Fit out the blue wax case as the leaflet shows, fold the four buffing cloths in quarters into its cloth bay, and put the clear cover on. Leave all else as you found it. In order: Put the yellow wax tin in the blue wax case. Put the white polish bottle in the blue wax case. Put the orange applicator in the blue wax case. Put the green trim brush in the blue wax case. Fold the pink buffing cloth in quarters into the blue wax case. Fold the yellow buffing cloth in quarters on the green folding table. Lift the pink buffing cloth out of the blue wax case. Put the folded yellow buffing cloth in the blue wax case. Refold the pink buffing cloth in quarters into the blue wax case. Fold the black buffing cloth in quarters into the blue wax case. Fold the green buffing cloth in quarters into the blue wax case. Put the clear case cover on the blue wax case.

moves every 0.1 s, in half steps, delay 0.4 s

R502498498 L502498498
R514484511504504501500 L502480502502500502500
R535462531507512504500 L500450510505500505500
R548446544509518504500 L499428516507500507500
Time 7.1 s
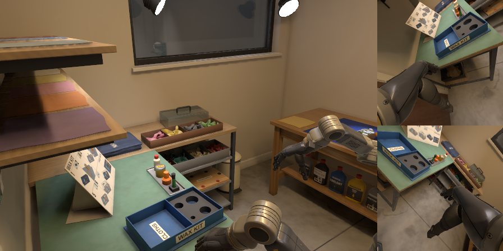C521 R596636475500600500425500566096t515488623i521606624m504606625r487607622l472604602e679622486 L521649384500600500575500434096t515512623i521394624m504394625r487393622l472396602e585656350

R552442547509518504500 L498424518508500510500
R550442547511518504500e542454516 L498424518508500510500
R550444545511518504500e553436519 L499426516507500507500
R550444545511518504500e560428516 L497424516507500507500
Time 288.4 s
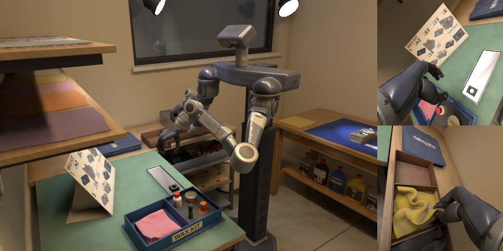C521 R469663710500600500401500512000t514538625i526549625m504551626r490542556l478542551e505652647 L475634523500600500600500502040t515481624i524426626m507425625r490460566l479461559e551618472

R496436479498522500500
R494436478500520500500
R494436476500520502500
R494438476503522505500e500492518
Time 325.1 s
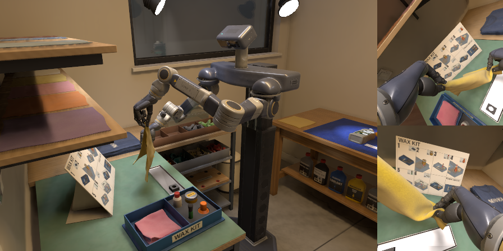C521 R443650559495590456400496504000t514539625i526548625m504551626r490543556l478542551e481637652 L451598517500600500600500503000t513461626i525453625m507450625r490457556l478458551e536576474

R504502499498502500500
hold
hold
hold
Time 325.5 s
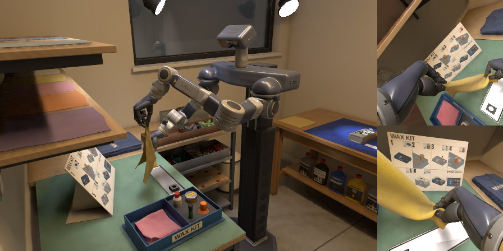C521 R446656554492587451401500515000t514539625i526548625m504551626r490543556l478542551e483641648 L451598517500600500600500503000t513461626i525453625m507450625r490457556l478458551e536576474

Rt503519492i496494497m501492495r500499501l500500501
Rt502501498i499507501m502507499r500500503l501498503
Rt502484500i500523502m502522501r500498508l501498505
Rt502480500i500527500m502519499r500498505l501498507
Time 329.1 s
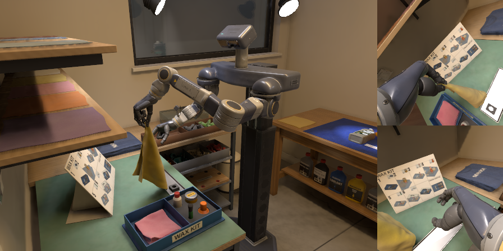C521 R454644575469564430408500540042t515518624i523576625m506575625r490540566l479539560e506634674 L451598517500600500600500503000t513461626i525453625m507450625r490457556l478458551e536576474

hold
hold
hold
hold
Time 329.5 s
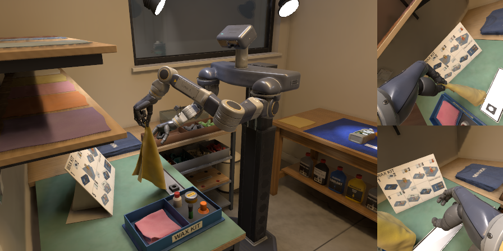C521 R454644575469564430408500540042t515518624i523576625m506575625r490540566l479539560e506634674 L451598517500600500600500503000t513461626i525453625m507450625r490457556l478458551e536576474

hold
hold
hold
hold
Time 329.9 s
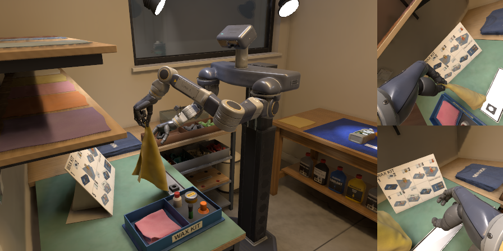C521 R454644575469564430408500540042t515518624i523576625m506575625r490540566l479539560e506634674 L451598517500600500600500503000t513461626i525453625m507450625r490457556l478458551e536576474

hold
hold
hold
hold
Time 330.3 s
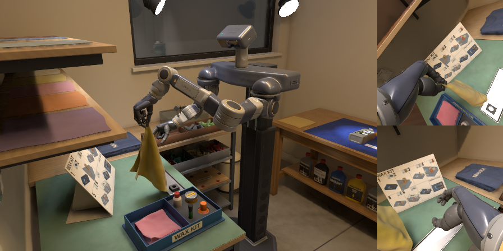C521 R454644575469564430408500540042t515518624i523576625m506575625r490540566l479539560e506634674 L451598517500600500600500503000t513461626i525453625m507450625r490457556l478458551e536576474

hold
hold
hold
hold
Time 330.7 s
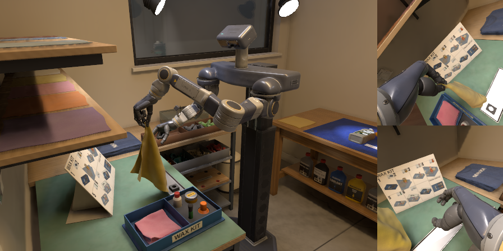C521 R454644575469564430408500540042t515518624i523576625m506575625r490540566l479539560e506634674 L451598517500600500600500503000t513461626i525453625m507450625r490457556l478458551e536576474

hold
hold
hold
hold
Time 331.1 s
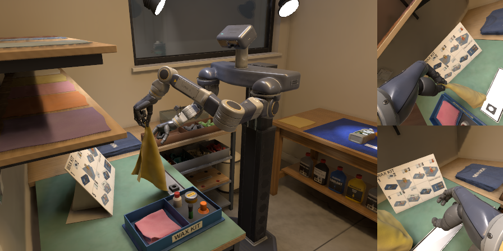C521 R454644575469564430408500540042t515518624i523576625m506575625r490540566l479539560e506634674 L451598517500600500600500503000t513461626i525453625m507450625r490457556l478458551e536576474

hold
hold
hold
hold
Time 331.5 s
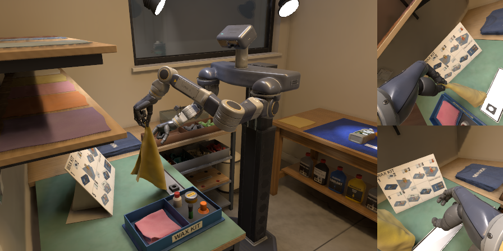C521 R454644575469564430408500540042t515518624i523576625m506575625r490540566l479539560e506634674 L451598517500600500600500503000t513461626i525453625m507450625r490457556l478458551e536576474

hold
hold
hold
hold
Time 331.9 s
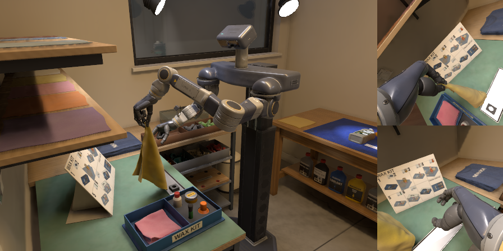C521 R454644575469564430408500540042t515518624i523576625m506575625r490540566l479539560e506634674 L451598517500600500600500503000t513461626i525453625m507450625r490457556l478458551e536576474

hold
hold
hold
hold
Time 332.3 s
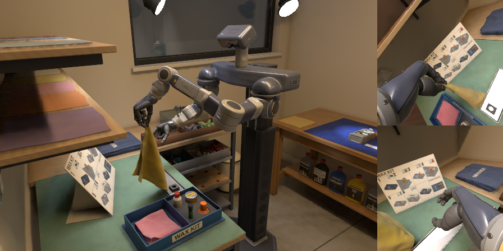C521 R454644575469564430408500540042t515518624i523576625m506575625r490540566l479539560e506634674 L451598517500600500600500503000t513461626i525453625m507450625r490457556l478458551e536576474

hold
hold
hold
hold
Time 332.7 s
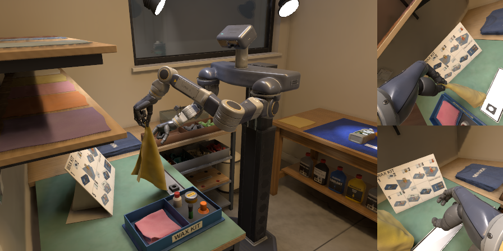C521 R454644575469564430408500540042t515518624i523576625m506575625r490540566l479539560e506634674 L451598517500600500600500503000t513461626i525453625m507450625r490457556l478458551e536576474

hold
hold
hold
hold
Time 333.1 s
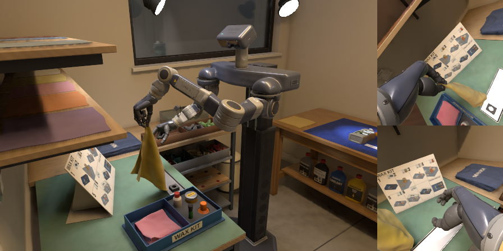C521 R454644575469564430408500540042t515518624i523576625m506575625r490540566l479539560e506634674 L451598517500600500600500503000t513461626i525453625m507450625r490457556l478458551e536576474

hold
hold
hold
hold
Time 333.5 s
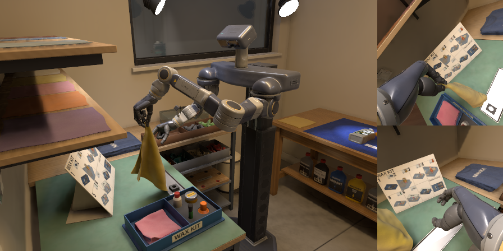C521 R454644575469564430408500540042t515518624i523576625m506575625r490540566l479539560e506634674 L451598517500600500600500503000t513461626i525453625m507450625r490457556l478458551e536576474

hold
R503498496500498500500t500502500i500499500e487494502 L504498499500506500500
R501496494500494500500t501509499i500496500m500496500r500500499l500500499e480484506 L504498499500514500500
R499496494500492500500t500502500i500499500m500499500r500500501l501500500e478478510 L504498499500520500500
R497496493498492500500t500510498i500495499m500495499r500500499l500500499e478476510 L504500499500522500500
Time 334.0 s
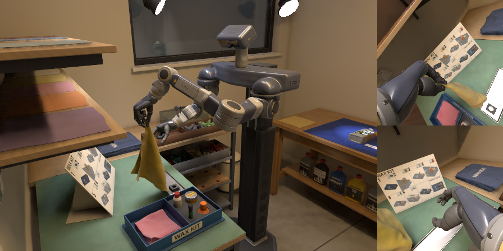C521 R454644575469564430408500540042t515518624i523576625m506575625r490540566l479539560e506634674 L451598517500600500600500502000t513461626i525453625m507450625r490457556l478458551e536576474

R498496491498492502500t499498500i501500500m500501500r500500501l500500501e474474509 L504498499500524500500
R498496489498490502500i500499500m500500501e474472509 L504498501500526502500
R496496487500488500500t500495501m500501501e473472511 L504498499500526502500
R496496487500488500500e474470507 L506498499502526500500
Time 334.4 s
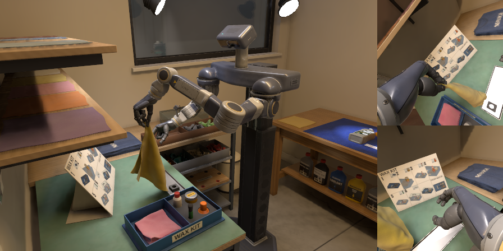C521 R453643573473564428407500536034t515523624i523573625m506573625r490540566l479539559e501629676 L451598517501600499599499489000t513461626i525453625m507450625r490457556l478458551e536577473

R498494487498488500500e480472508 L506498499502526500500
R498494487498488500500 L506498499500526500500
R496494487498488502500 L506498499500526500500
R496494487498488502500 L504498501500526500500
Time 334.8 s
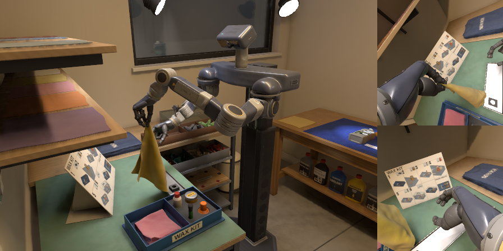C521 R452643570480563425404500527036t515521624i524572625m506573625r490540566l479539560e496623678 L452597517500600500595500468000t513461626i525453625m507450625r490457556l478458551e537580472

R496496487498488500500 L504498501500526500500
R496496487498488500500 L504498499500526500500
R496494489498488502500 L506498499500526500500
R496494487498486502500 L506498501500526500500
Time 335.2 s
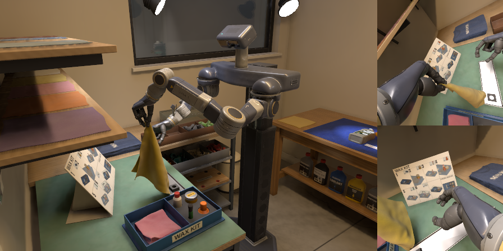C521 R452642567485562423402500519036t515521624i523572625m506573625r490540566l479539560e493619679 L452597516500600500588500452000t513461626i525453625m507450625r490457556l478458551e536582473

R496494487500488500500 L504498499500524500500
R498494487500488500500 L504498499500524500500
R496496487498488500500 L506498499500526500500
R496496487498488500500 L506498501500526500500e490492510
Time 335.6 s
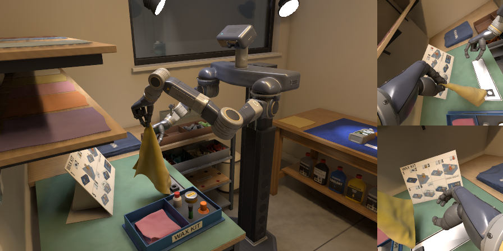C521 R450641564493561421400500509036t515521624i523572625m506573625r490540566l479539560e491614680 L453597516500600500576500436000t513461626i525453625m507450625r490457556l478458551e534583474

R496494487498488502500 L504498499500526500500
R496494487498488502500 L506496499500526500500
R498494487498488500500 L506498499500526500500
R496494487498488500500 L504498499500526500500
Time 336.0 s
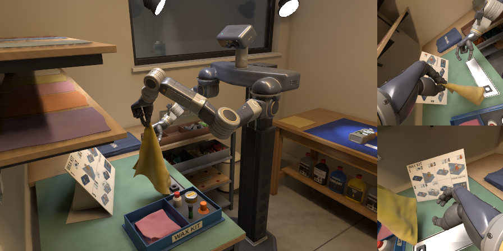C521 R449640562500561421400501500036t515521624i523572625m506573625r490540566l479539560e487609680 L453597516500600500563500422000t513461625i525453625m507450625r490457556l478458551e532583476

R496496487498488500500 L504498501500526500500
R496496487498488502500 L506498499500524500500
R496494487498488502500 L506498499500526500500
R496494487500488500500 L506498499500526500500
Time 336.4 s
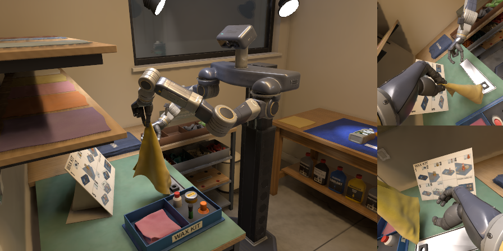C521 R448639559508559420400501491036t515521624i523572625m506573625r490540566l479539560e483604679 L453597516500600500546500411000t513461625i525453625m507450625r490457556l478458551e529582479

R498494487500488500500 L506498501500526500500
R498494487498488502500 L506498499500526500500
R498496489498492502500 L506498499500526500500
R498496491498494500500 L506498499500524500500
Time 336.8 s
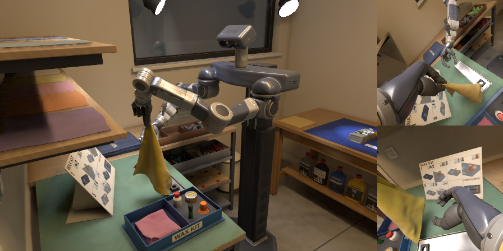C521 R447638556515559420402501482036t515521624i523572625m506573625r490540566l479539560e479598678 L454597516500600500528500404000t513461625i525453625m507450625r490457556l478458551e525580483

R500496492500494500500 L506498499498520500500
R501496494500494500500 L504498499498514500500
L504498501
R502498498 L506498499500502500500
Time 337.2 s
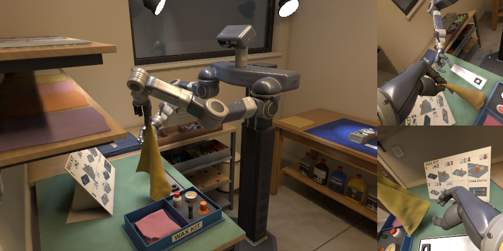C521 R446637553521558421403500474036t515521624i523572625m506573625r490540566l479539560e476593676 L454596516500600500507500400000t513461625i525453625m507450625r490457556l478458551e522578488

hold
L504500499
hold
hold
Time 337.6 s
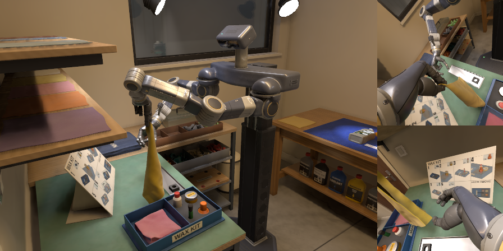C521 R446637553523558421404500472036t515521624i523572625m506573625r490540566l479539560e474590675 L454596516500600500502500400000t513461625i525453625m507450625r490457556l478458551e520576490

L504498501
hold
hold
hold
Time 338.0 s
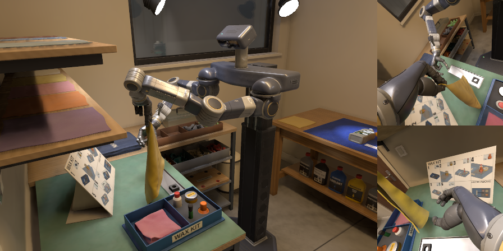C521 R446637553523558421404500472036t515521624i523572625m506573625r490540566l479539560e474590675 L454596516500600500502500400000t513461625i525453625m507450625r490457556l478458551e520576490

hold
hold
hold
hold
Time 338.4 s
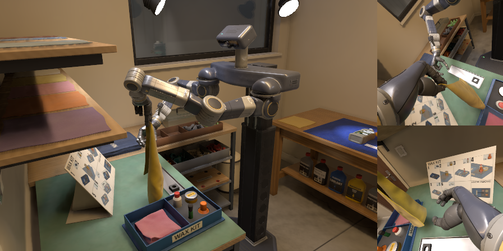C521 R446637553523558421404500472036t515521624i523572625m506573625r490540566l479539560e474590675 L454596516500600500503500400000t513461625i525453625m507450625r490457556l478458551e520576490

hold
hold
hold
hold
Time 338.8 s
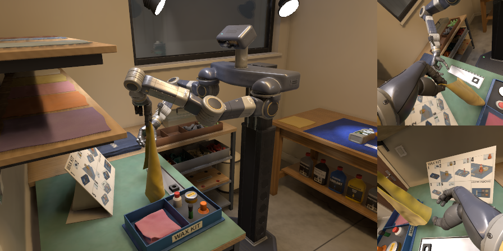C521 R446637553523557421404500472036t515521624i523572625m506573625r490540566l479539560e474590675 L454596516500600500503500400000t513461625i525453625m507450625r490457556l478458551e520576490

hold
hold
hold
hold
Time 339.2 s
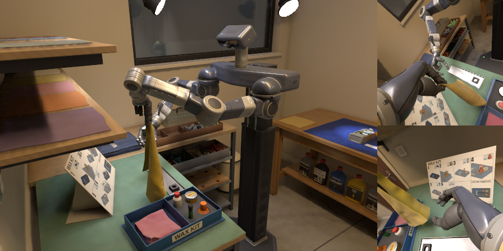C521 R446637553523558421404500472036t515521624i523572625m506573625r490540566l479539560e474590675 L454596516500600500503500400000t513461625i525453625m507450625r490457556l478458551e520576490

hold
hold
hold
hold
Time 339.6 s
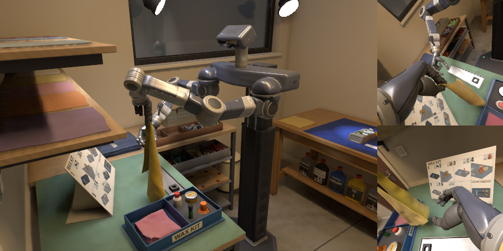C521 R446637553523558421404500472036t515521624i523572625m506573625r490540566l479539560e474590675 L454596516500600500503500400000t513461625i525453625m507450625r490457556l478458551e520576490

hold
hold
hold
hold
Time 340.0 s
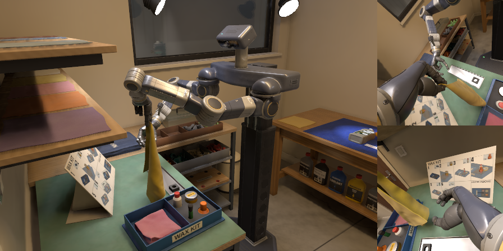C521 R446637553523558421404500472036t515521624i523572625m506573625r490540566l479539560e474590675 L454596516500600500503500400000t513461625i525453625m507450625r490457556l478458551e520576490

hold
hold
hold
hold
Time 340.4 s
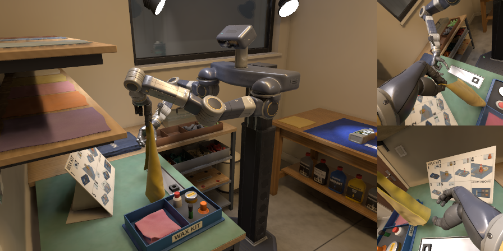C521 R446637553523558421404500472036t515521624i523572625m506573625r490540566l479539560e474590675 L454596516500600500503500400000t513461625i525453625m507450625r490457556l478458551e520576490

hold
hold
hold
hold
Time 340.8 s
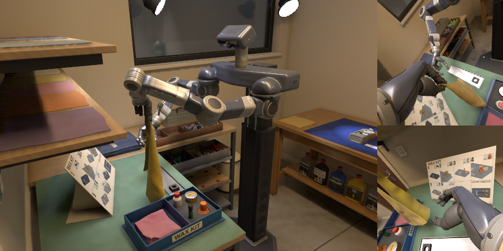C521 R446637553523558421404500472036t515521624i523572625m506573625r490540566l479539560e474590675 L454596516500600500503500400000t513461625i525453625m507450625r490457556l478458551e520576490

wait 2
R507504493500498498500
R511510484503494496500
R515514476503492495500
R516518473504492493500
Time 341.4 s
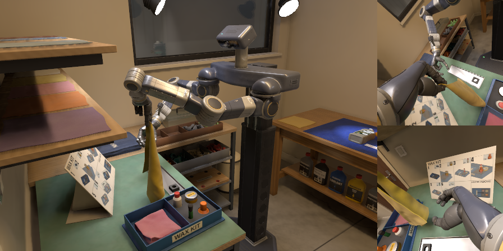C521 R446637553523558421404500472036t515521624i523572625m506573625r490540566l479539560e474590675 L454596516500600500503500400000t513461625i525453625m507450625r490457556l478458551e520576490

R518520471504490493500
R518520469505490493500
R518518471505490493500
R516518471504490493500
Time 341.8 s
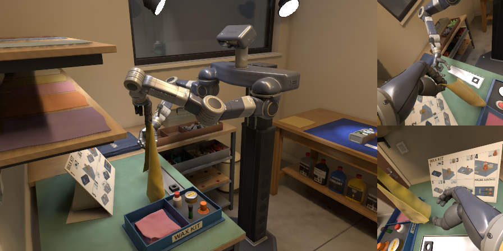C521 R448640549528558423405504468036t515521624i523572625m506573625r490540566l479539560e469589670 L454596516500600500503500400000t513461625i525453625m507450625r490457556l478458551e520576490

R518520471
R520522471500498498500
R520520473
R517520475
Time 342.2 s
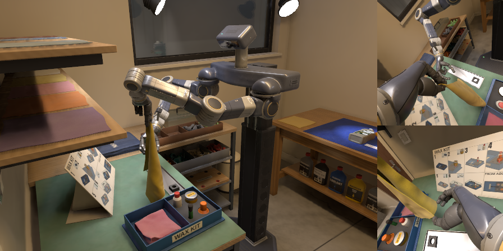C521 R452644543537558428408511461036t515521624i523572625m506573625r490540566l479539560e463585662 L454596516500600500503500400000t513461625i525453625m507450625r490457556l478458551e520576490

R514516478
R511510486
R507504493
hold
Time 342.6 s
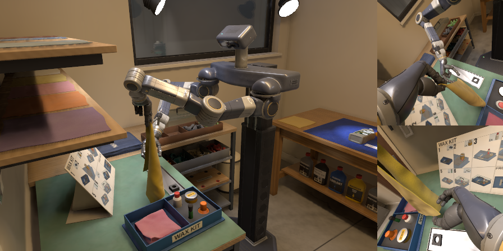C521 R455649537540558429409512459036t515521624i523572625m506573625r490540566l479539560e461595658 L454596516500600500503500400000t513461625i525453625m507450625r490457556l478458551e520576490

hold
hold
hold
hold
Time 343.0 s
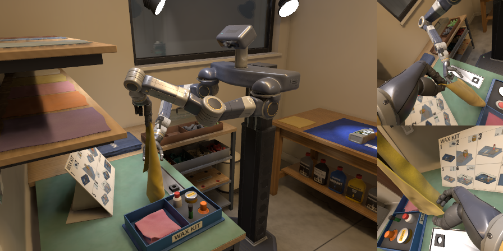C521 R457652534540558429409512460036t515521624i523572625m506573625r490540566l479539560e461599657 L454596516500600500503500400000t513461625i525453625m507450625r490457556l478458551e520576490

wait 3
Rt500503500i500498500m500497500
Rt500505500i500496500m500495500
Ri500496500m500495500
Rt500504500i500496500m500495500
Rt500504500i500496500m500495500
Ri500496500m500495500
Rt500504500i500496500m500495500
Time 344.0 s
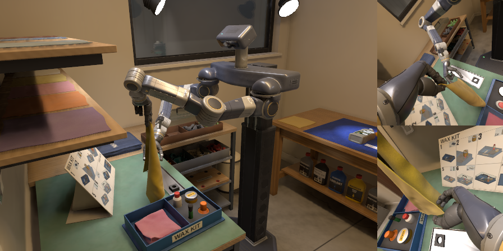C521 R457651534540558429409512460028t515525624i523569625m506568625r490540566l479539560e461599657 L454596516500600500503500400000t513461625i525453625m507450625r490457556l478458551e520576490

Rt500504500i500496500m500495500
Ri500496500m500495500
Rt500504500i500496500m500494500
Rt500504500i500496500m500494500
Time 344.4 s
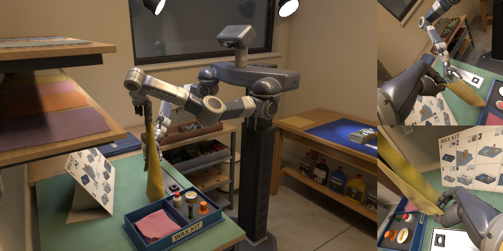C521 R457651534540558429409512460019t515529624i523564625m506562626r490540566l479539560e461599657 L454596516500600500503500400000t513461625i525453625m507450625r490457556l478458551e520576490

Rt500504500i500496500m500494500
Rt499504500i500495500m500495499
Rt499504500i500495500
Rt500504500i500495500m500495500
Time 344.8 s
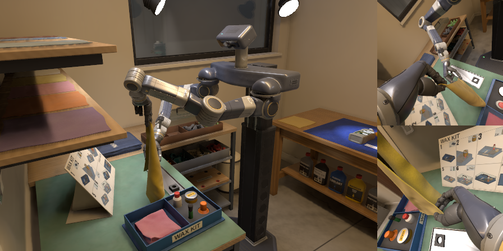C521 R457651534540558429409512460007t516535624i524558625m506555626r490540566l479539560e461599657 L454596516500600500503500400000t513461625i525453625m507450625r490457556l478458551e520576490

Rt500505500i500495500m500495500
Rt500506499i500495499
Rt500503499i500494498
Rt500511497i499496499m499493497r500500499l500500499
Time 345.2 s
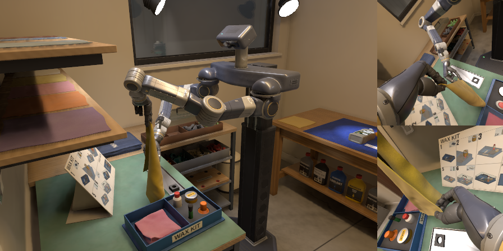C521 R457651534540558429409512460001t515537625i524553626m507551626r490540566l479539560e461599657 L454596516500600500503500400000t513461625i525453625m507450625r490457556l478458551e520576490

Rt501519493i497493497m498489494r500500497l501500497
Rt502527490i496490496m498486492
Rr500500497
Rt502525490r500500497l501500497
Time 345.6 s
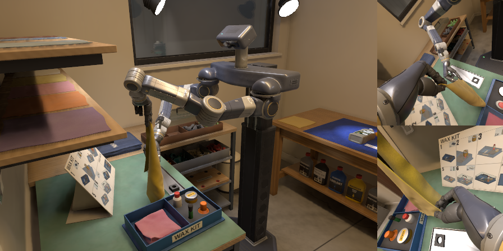C521 R457651534540558429409512460000t515536625i525550625m507551627r490540566l478539560e461599657 L454596516500600500503500400000t513461625i525453625m507450625r490457556l478458551e520576490

Rr500500497
Rr500500497
Rr500500497l500500498
Rl500500498
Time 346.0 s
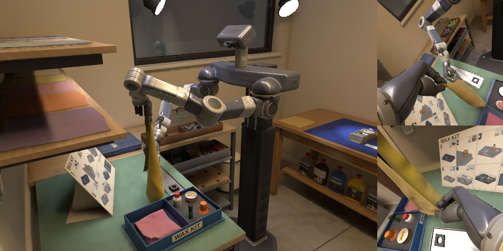C521 R457651534540558429409512460000t516538625i523550625m506549626r490540562l479539557e461599657 L454596516500600500503500400000t513461625i525453625m507450625r490457556l478458551e520576490

Rr500501497l500500498
Rl500501498
hold
Rr499501499
Rl500501499
Rr499502499
Rl500501499
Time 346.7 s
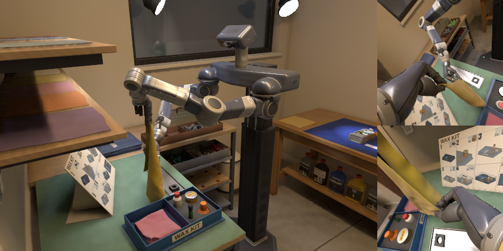C521 R457651534540558429409512460000t516538625i523550625m506549626r490542556l478541551e461599657 L454596516500600500503500400000t513461625i525453625m507450625r490457556l478458551e520576490

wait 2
Rr500501500
Re503512496
Re511530506
Re517544507
Re519546506
Re524552505
Re528558501
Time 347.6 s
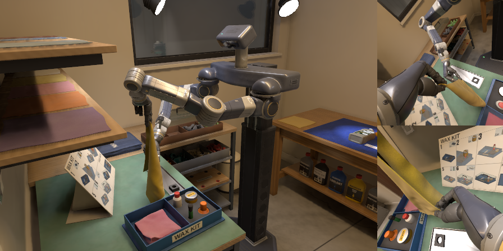C521 R457651534540558429409512459000t516538625i523550625m506549626r490543556l478542551e462602658 L454596516500600500503500400000t513461625i525453625m507450625r490457556l478458551e520576490

Re531560500
Re534562494
Re538566491
Re542568486
